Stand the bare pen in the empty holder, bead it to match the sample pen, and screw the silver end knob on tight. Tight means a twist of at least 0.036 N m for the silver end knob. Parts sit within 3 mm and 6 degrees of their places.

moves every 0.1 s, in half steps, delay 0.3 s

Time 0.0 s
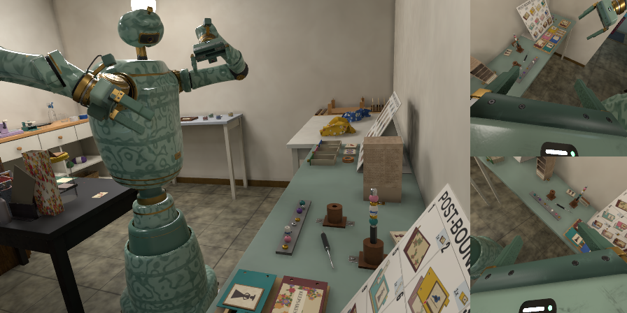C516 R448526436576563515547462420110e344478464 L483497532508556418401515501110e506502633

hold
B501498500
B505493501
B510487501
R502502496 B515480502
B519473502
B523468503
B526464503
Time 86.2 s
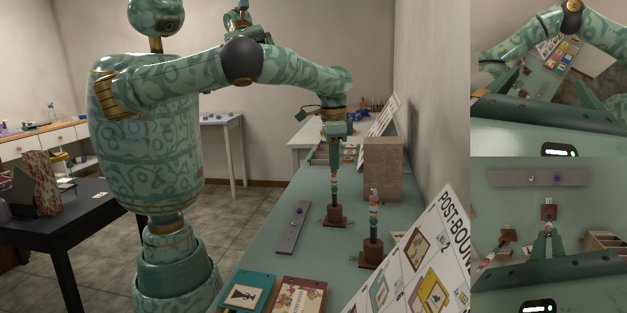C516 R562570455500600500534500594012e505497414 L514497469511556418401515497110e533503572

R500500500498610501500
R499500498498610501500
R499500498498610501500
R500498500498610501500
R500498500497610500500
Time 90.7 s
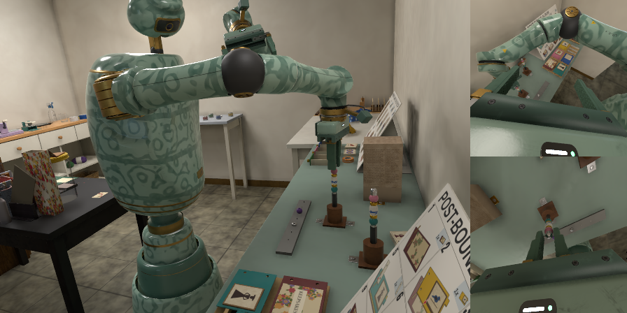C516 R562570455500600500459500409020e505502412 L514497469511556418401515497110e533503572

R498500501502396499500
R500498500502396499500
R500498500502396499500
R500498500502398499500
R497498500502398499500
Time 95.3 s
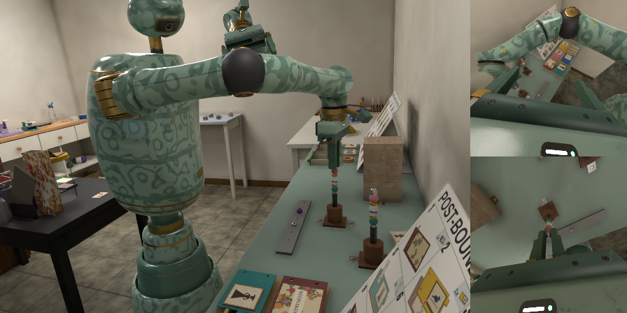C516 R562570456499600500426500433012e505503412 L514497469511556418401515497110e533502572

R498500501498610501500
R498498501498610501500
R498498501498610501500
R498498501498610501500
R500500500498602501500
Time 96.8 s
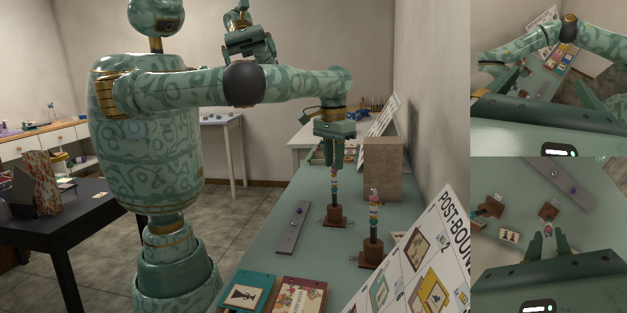C516 R562570456500600500456500590020e505508411 L514497469511556418401515497110e533502572

R500498500502412499500
R498498501502394499500
R497498500502390499500
R500498500502390499500
R500500500502388499500
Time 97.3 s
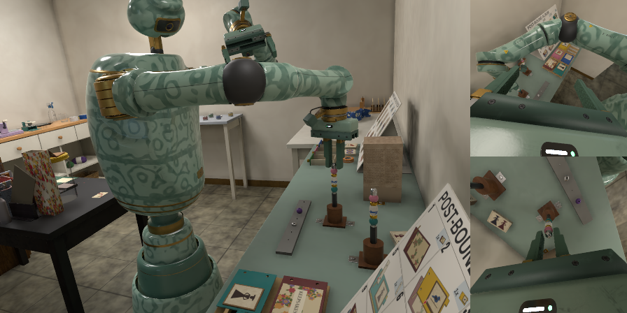C516 R562570456500600500416500554020e505506412 L514497469511556418401515497110e533502572

R498500501502390499500
R499498498502388499500
R497498500502390499500
R498498501502390499500
R500498500502390499500
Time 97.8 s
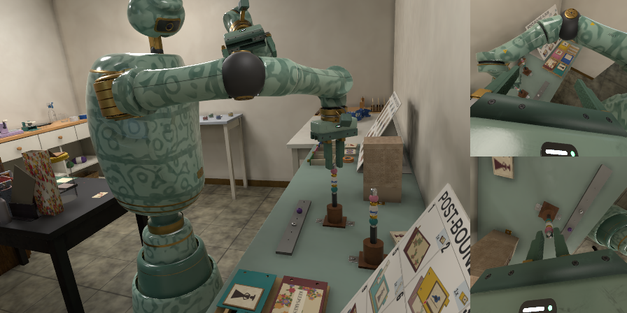C516 R562570456500600500411500454020e505503412 L514497469511556418401515497110e533503572

R500498500502388499500
R498500501502390499500
R498500501502390499500
R498498501502392499500
R500498500502392499500
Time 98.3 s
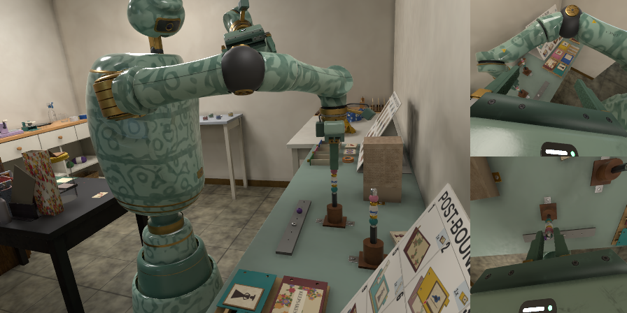C516 R562570456500600500495500400020e505501413 L514497469511556418401515497110e533502572

R500498500502390499500
R500498500503388500500
R498500501503390500500
R497500500502392499500
R499498498502390499500
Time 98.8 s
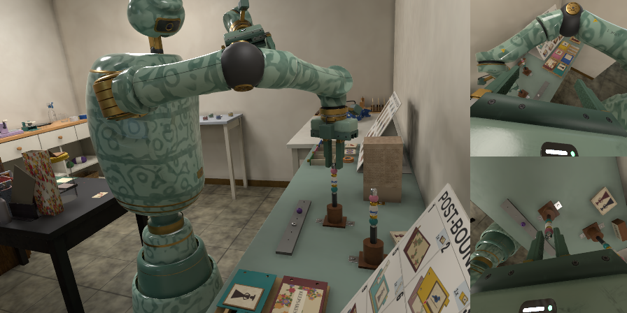C516 R562570456500600500584500445020e505499414 L514497469511556418401515497110e533502572

R500498500502388499500
R500498500502390499500
R498498501502390499500
R497500500502392499500
R499500498503390500500
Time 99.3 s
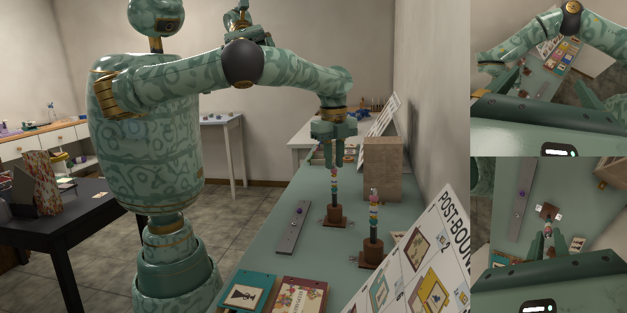C516 R562570456500600500589500545020e505498414 L514497469511556418401515497110e533503572

R500498500503390500500
R500498503502398499500
R498500501502438499500
R499500498500476500500
hold
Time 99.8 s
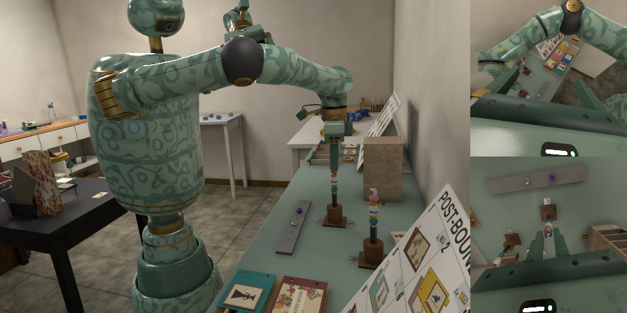C516 R562570456500600500510500600020e505497414 L514497469511556418401515497110e533503572

R500498500500500500489
R498498501
hold
hold
R500498500500508500500
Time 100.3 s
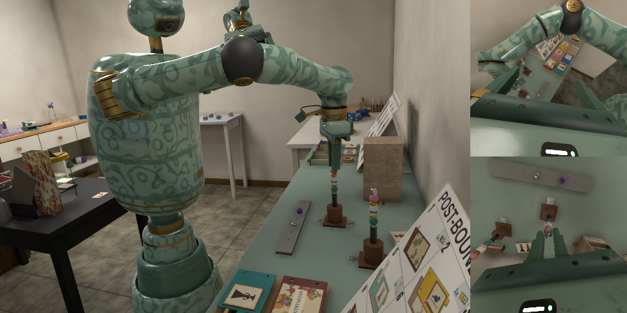C516 R562570456499600500499500600012e505497414 L514497469511556418401515497110e533502572

R500498500498548501500
R498498501498588501500
R498500501497606500500
R499500498497610500500
R499498498498610501500
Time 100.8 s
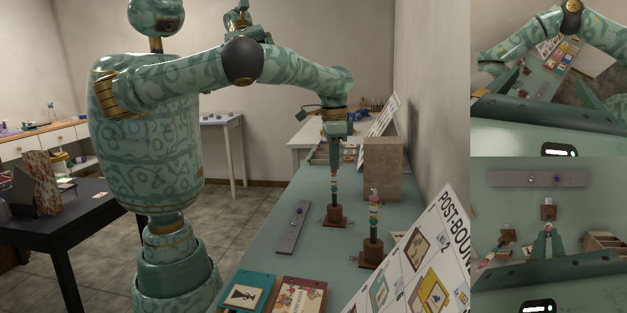C516 R562570456499600500533500594012e505497415 L514497469511556418401515497110e533502572

R498498501498610501500
R498498501498610501500
R498498501498610501500
R500498500498610501500
R500498500498610501500
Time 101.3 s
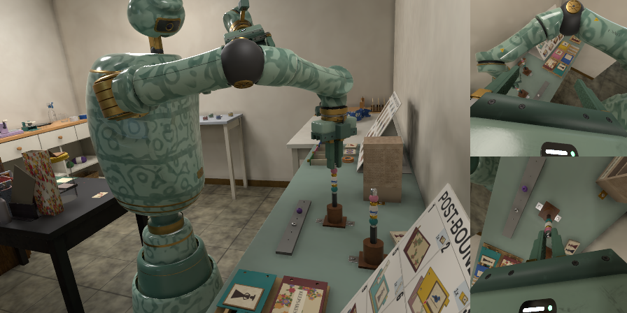C516 R562570456500600500598500520012e505498414 L514497469511556418401515497110e533502572

R500498500497610500500
R497498500497608500500
R497498500498610501500
R498498501498612501500
R498500501498610501500
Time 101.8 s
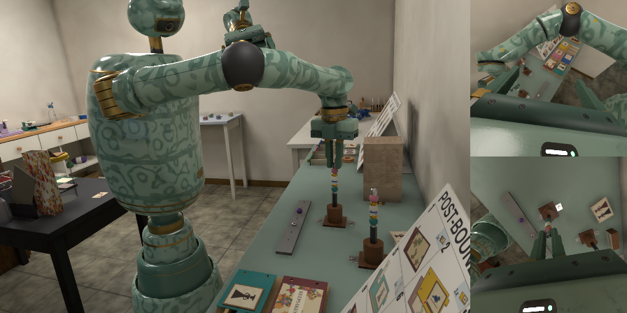C516 R562570456500600500567500426012e505499413 L514497469511556418401515497110e533502572

R498500501498608501500
R500500500498610501500
R500498500498612501500
R500498500498612501500
R500498500498610501500
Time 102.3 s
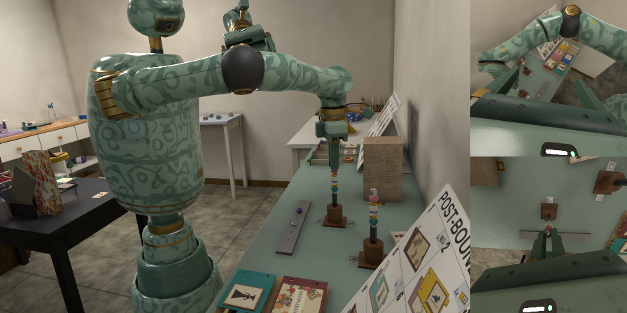C516 R562570456500600500470500405012e505501413 L514497469511556418401515497110e533502572

R499498498497610502500
R499498498497610502500
R498498501497612500500
R498500501497612500500
R498500501498610501500
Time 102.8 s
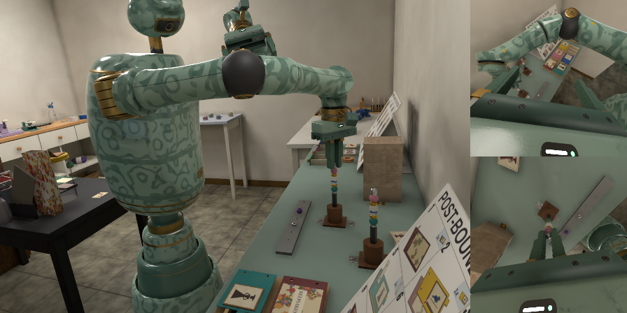C516 R562570456499600500402499478013e505504412 L514497469511556418401515497110e533502572

R500500500498610501500
R500500500498610501500
R500500500498602501500
R500500500500564500500
R500500500500522500500
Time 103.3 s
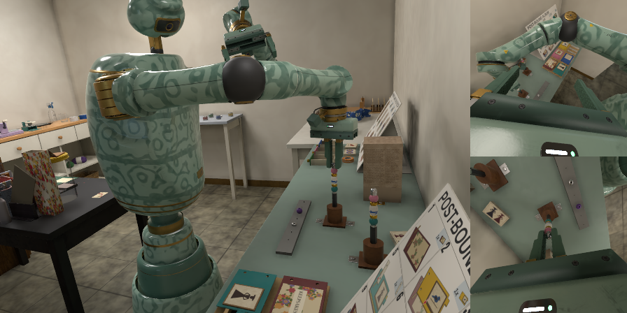C516 R562570456500600500432500573013e505506412 L514497469511556418401515497110e533502572

hold
hold
R500500500500480500500
R500500500502464499500
R500498500502474499500
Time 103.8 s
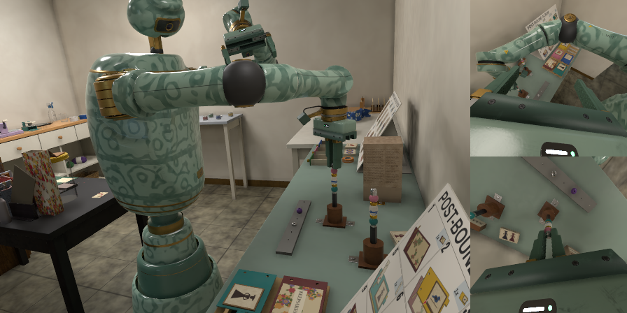C516 R562570456499600500456500590012e505507411 L514497469511556418401515497110e533503572

R497498500500490500522
hold
hold
hold
R500496500
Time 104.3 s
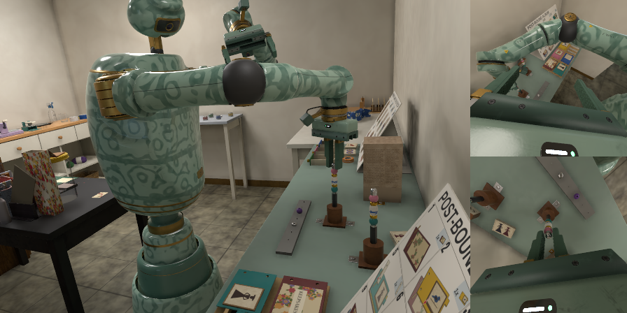C516 R562570456499600500440499580034e505507411 L514497469511556418401515497110e533503572

R500486500
R498472501
R496456501499498496500
R490446500500496493526
R478450496501490487500
R467460494502484479500
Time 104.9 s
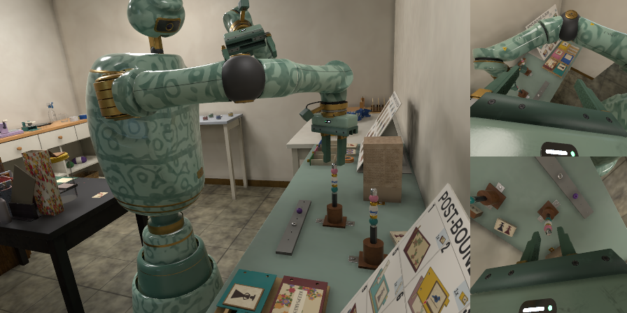C516 R562565456501600500440500580034e504504410 L514497469511556418401515497110e533503572

R461468496502482474500
R458470495500480473500
R461472496499480474500
R464474498498482477500
R473482500499488484500
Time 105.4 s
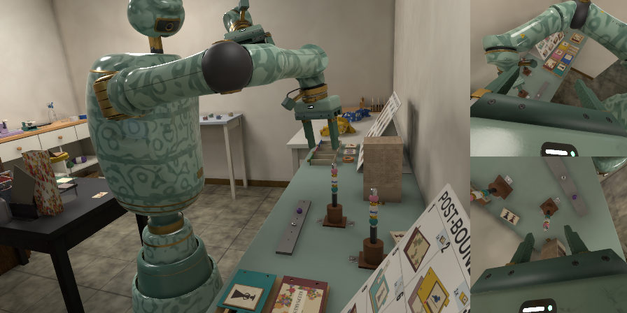C516 R553554455520598502431513571060e496498397 L514497469511556418401515497110e533503572

R482488498499492491500
R492494499499496496500
hold
hold
hold
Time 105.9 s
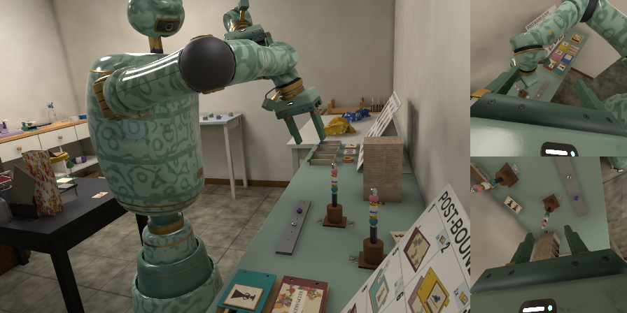C516 R547550454534594503426524563060e490497390 L514497469511556418401515497110e533503572

hold
hold
hold
hold
hold
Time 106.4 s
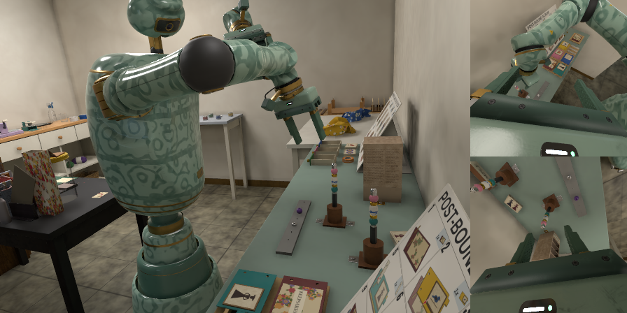C516 R547550454534594504426524563060e490497390 L514497469511556418401515497110e533502572

hold
hold
hold
